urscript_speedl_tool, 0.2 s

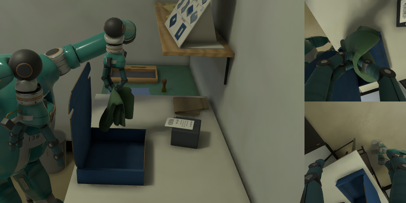R -275 503 731, 0 100 0, -90 0 44, 126, tips 0 -75 146, 12 74 147, -12 74 147. L -125 528 1214, 0 100 0, 89 0 -45, 2, tips 0 10 144, 12 -9 146, -12 -8 146. Base. Camera 765, 2 43 90, 100 -4 0

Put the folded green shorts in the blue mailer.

speedl(in_tool([0.000, 0.000, 0.000, 0.00, 0.00, 0.00]), a=5) # right
rq_move(0) # right
set_thumb([0.000, 0.000, 0.000]) # right
set_index([0.000, 0.000, 0.000]) # right
set_middle([0.000, 0.000, 0.000]) # right
speedl(in_tool([-0.048, 0.022, 0.002, 0.07, -0.02, -0.16]), a=5) # left
rq_move(255) # left
set_thumb([0.000, 0.000, 0.000]) # left
set_index([0.000, 0.000, 0.000]) # left
set_middle([0.000, 0.000, 0.000]) # left
set_base([0.000, 0.000, 0.00])
